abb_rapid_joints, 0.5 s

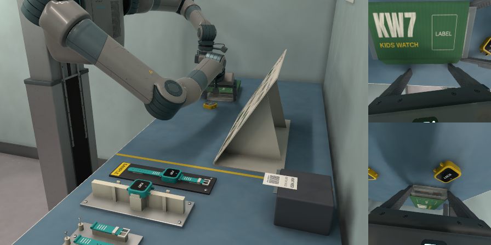R joints 52 -1 -78 91 -120 57 -12, 461 309 26, -6 70 -71, -100 -8 0, 116. L joints 73 81 -100 134 72 -74 68, 352 407 21, -6 -1 -100, 21 -98 0, 120. Torso joints 691. Base. Camera 769 -1068 472, -30 88 -38, 95 32 -1
T_ROB_R: MoveAbsJ [52.0,-0.6,-77.6,91.2,-119.6,56.9,-12.5], vmax, fine, tool0;
T_ROB_R: g_MoveTo 116.4;
T_ROB_L: MoveAbsJ [72.5,80.6,-99.6,133.6,72.1,-74.4,67.7], vmax, fine, tool0;
T_ROB_L: g_MoveTo 119.7;
Set_torso [690.8];
Set_base [0.0,0.0,0.0];

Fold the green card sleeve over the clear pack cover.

T_ROB_R: MoveAbsJ [52.1,-0.8,-78.1,91.1,-119.6,57.3,-12.6], vmax, fine, tool0;
T_ROB_R: g_MoveTo 106.2;
T_ROB_L: MoveAbsJ [77.9,66.7,-103.7,136.8,65.9,-96.2,83.4], vmax, fine, tool0;
T_ROB_L: g_MoveTo 120.1;
Set_base [0.1,0.1,0.0];
